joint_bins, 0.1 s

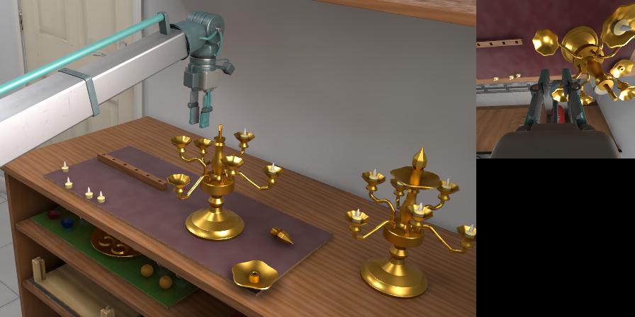R joints -4 102 248 248 0 -104 5, 976 64 262, -3 0 -100, -1 -100 0, 22. Torso joints 615. Base. Camera 54 -784 721, 72 56 -41, 64 -77 7

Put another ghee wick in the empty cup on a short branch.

123 125 122 122 128 131 133 59 128 128 128 128
